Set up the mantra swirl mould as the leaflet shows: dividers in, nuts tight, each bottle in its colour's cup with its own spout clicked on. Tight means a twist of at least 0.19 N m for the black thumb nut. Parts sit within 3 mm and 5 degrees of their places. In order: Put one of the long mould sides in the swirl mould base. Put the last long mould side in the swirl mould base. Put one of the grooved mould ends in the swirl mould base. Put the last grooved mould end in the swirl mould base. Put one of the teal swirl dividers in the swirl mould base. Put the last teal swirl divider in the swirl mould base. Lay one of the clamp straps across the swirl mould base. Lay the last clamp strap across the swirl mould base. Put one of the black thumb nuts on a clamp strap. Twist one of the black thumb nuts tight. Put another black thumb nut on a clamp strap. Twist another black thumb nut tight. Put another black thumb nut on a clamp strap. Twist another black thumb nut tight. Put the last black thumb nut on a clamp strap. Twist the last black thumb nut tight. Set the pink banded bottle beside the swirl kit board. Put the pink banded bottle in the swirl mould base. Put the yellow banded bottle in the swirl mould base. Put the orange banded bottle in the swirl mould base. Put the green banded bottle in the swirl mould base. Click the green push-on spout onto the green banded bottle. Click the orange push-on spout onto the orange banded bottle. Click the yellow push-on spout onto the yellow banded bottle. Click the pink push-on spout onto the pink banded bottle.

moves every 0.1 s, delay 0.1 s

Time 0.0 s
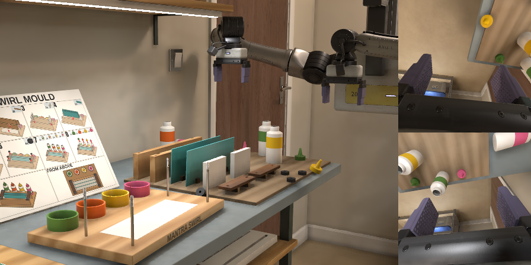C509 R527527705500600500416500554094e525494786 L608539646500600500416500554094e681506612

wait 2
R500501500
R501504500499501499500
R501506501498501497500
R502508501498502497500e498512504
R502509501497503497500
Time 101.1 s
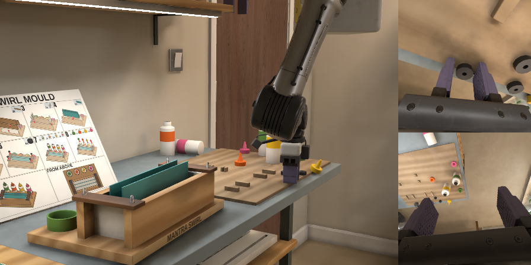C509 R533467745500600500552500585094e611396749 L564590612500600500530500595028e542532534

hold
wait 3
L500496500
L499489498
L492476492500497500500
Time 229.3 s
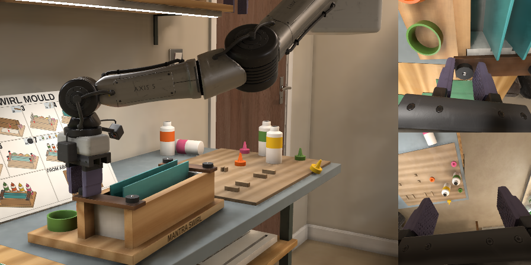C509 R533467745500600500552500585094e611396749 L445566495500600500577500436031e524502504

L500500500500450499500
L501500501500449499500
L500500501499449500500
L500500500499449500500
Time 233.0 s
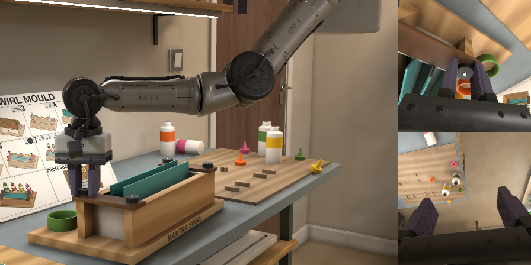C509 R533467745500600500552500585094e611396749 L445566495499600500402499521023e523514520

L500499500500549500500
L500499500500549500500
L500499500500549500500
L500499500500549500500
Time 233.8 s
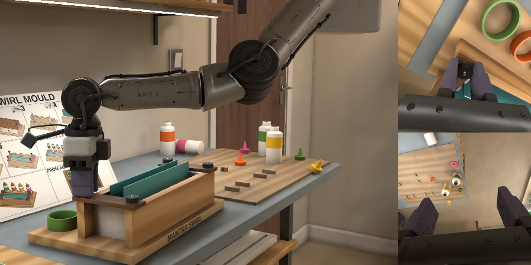C509 R533467745500600500552500585094e611396749 L445566495500600500514500599023e525509511

L500499501500549500500
L500499501500549500500
L500499501500549500500
L500499501500548500500
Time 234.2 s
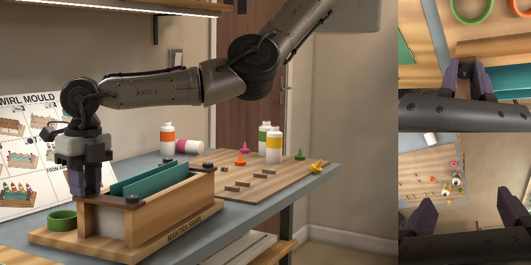C509 R533467745500600500552500585094e611396749 L445566494500600500577500564023e525507508

L500499501500541500500
L500499501500532500500
L500499501500525500500
L501499500500520500500
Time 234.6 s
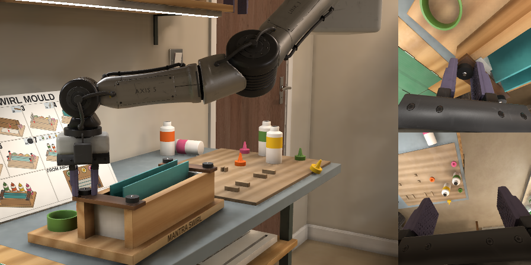C509 R533467745500600500552500585094e611396749 L445566495500600500599500514024e525505506

L501499500500512500500
hold
hold
L500499499500500499512
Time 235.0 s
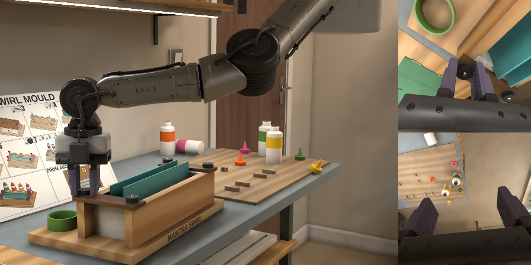C509 R533467745500600500552500585094e611396749 L445566495500600500600500500024e525504505

hold
hold
hold
hold
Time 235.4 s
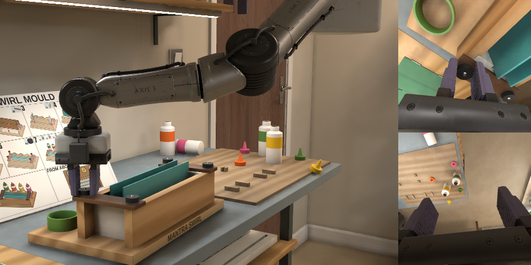C509 R533467745500600500552500585094e611396749 L445566495500600500600500500027e524504506

L500500500
hold
hold
hold
L501496500
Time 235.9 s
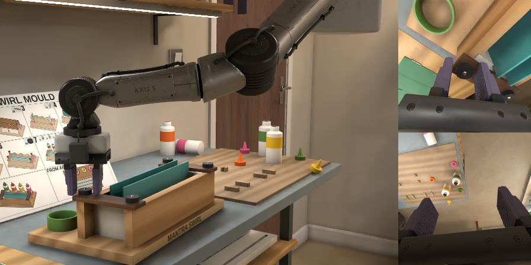C509 R533467745500600500552500585094e611396749 L445566495501600500600499500036e524504506

L501490502
L502479509500499501500
L502471519501496502500
L504479530502486505500
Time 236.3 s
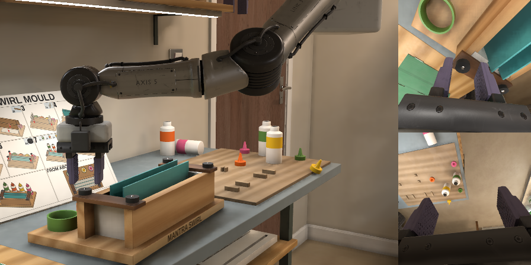C509 R533467745500600500552500585094e611396749 L446559498499600500600501501036e526504503

L505491540504476509500
L507499549506471510500
L506500555507470510500
L506501558509470510500
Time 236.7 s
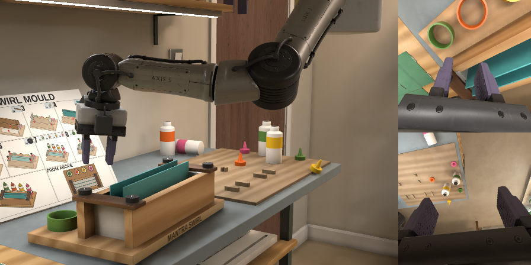C509 R533467745500600500552500585094e611396749 L448555516486599504592512537036e535510503

L508501558510470510500
L508500558511471509500
L507500558513472509500
L507500556514472509500
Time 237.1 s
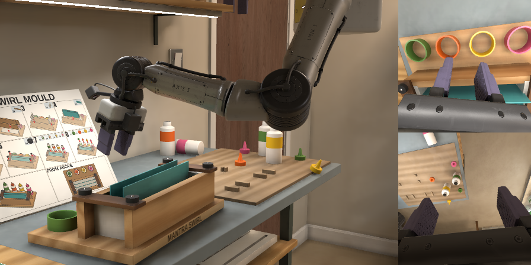C509 R533467745500600500552500585094e611396749 L451555541468594508565515575036e543523514

L507501553514473508500
L506505548513477507500
L505509540511482505500
L503513523507490503500
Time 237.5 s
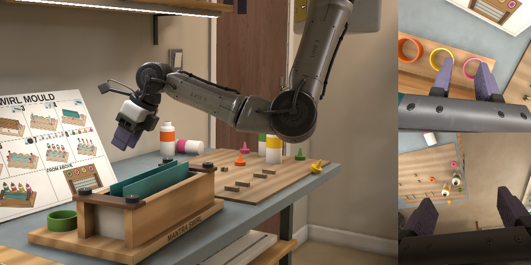C509 R533467745500600500552500585094e611396749 L454556564454588512531503595036e550534532

L501514507
L501509499
L500503500
hold
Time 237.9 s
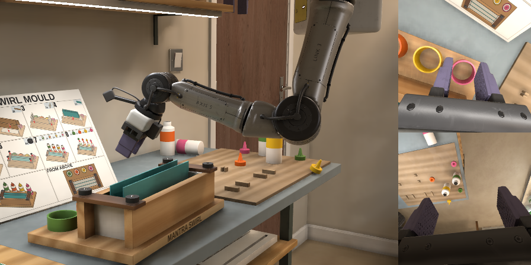C509 R533467745500600500552500585094e611396749 L455560567451586513525499597036e554537538

hold
B500499499
B496493494
B489482485
L502501502 B483470475
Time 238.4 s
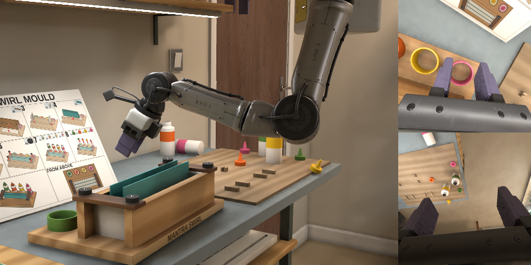C509 R535467746500600500553500585094e613396750 L454560569451586513526500597036e554537539

B478459466
B475452459
B474447456
B476446456
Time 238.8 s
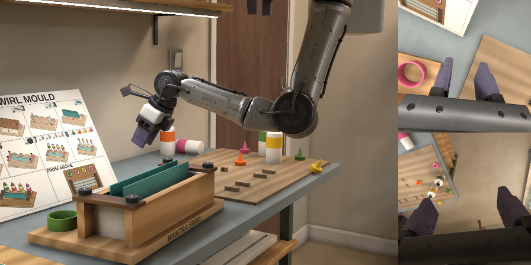C509 R562467770500600500562500578094e635396763 L462561604454586519537499593036e556537559

B480449460
B484456465
B488466473
B493479482
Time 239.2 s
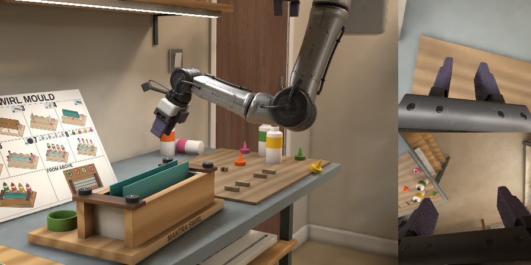C509 R590467794500600500571500570094e664396778 L472561641456586524548499588036e560537586

B498491492
hold
hold
hold
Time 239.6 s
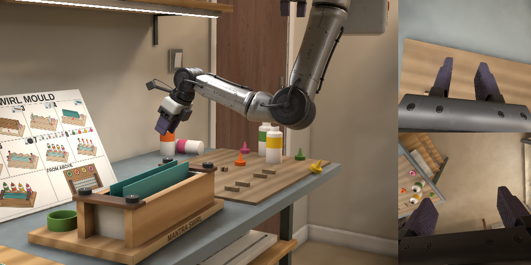C509 R595467798500600500573500569094e671396782 L473560647456586525550500587036e561537593

hold
hold
hold
L503493507
L507487515500500500538
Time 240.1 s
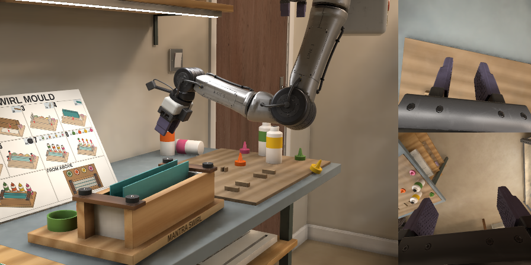C509 R595467797500600500573500569094e671396781 L473561647457586525550500587036e561537592

L513490527
L519498537
L524505547
L527510554
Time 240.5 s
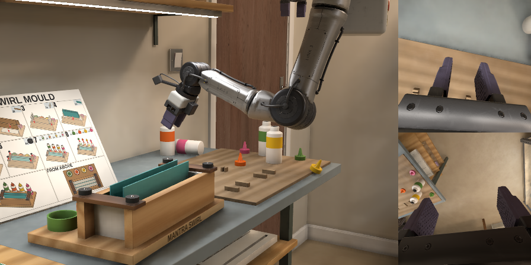C509 R595467797500600500573500569094e671396781 L477557655456586525550500587038e562538599

L528513557
L528513558
L529512558
L529511557499500500500
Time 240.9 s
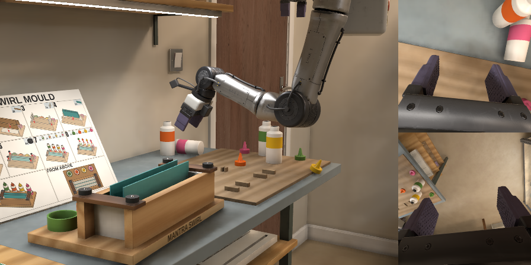C509 R595467798500600500573500569094e671396781 L490562682457586525550500587074e568540615

L526512552
L522513546
L516521533e497496515
L509528522e491497505
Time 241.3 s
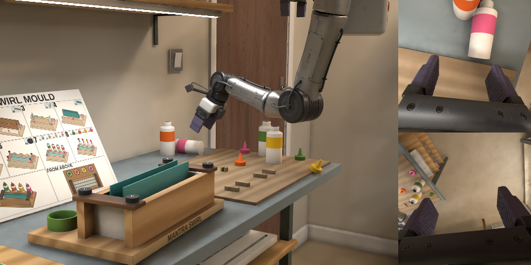C509 R595467798500600500573500569094e671396781 L501567703456587524549501587074e573538631

L501523510e493498502
L499512505501500500500e496498502
hold
hold
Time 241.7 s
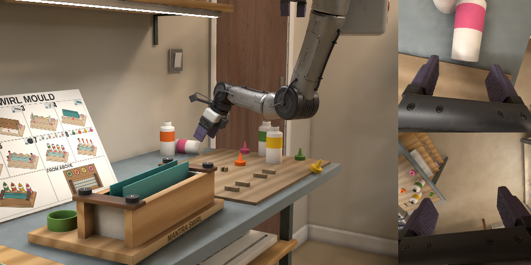C509 R595467798500600500573500569094e671396781 L504576712456587524549501587074e570537633

hold
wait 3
L499501499
hold
L499500499
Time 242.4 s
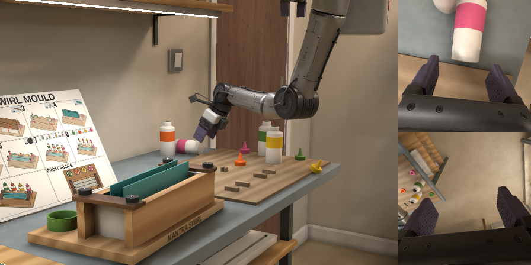C509 R595467798500600500573500569094e671396781 L503577712456586525549500587074e570537633

hold
hold
L489500507500499500500e483495504
L478501514500498500500e471489511
L472504516500498500500e473486518
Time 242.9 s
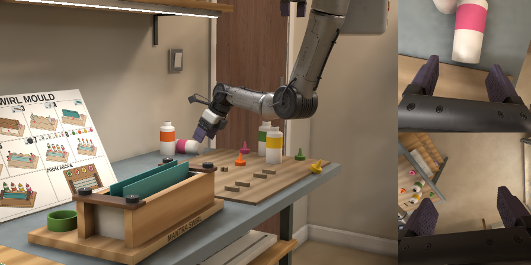C509 R595467797500600500573500569094e671396782 L502577712456587524549500587074e567536633

L477512515500498500500e475484518
L481519512e475485514
L484523508e480486513
L489524505
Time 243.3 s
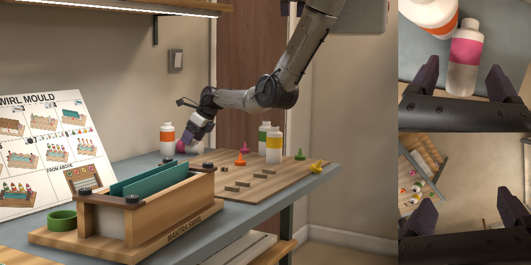C509 R595467798500600500573500569094e671396781 L491582719455586523546501589074e555529640

L492519505
L495511503
L498503501
hold
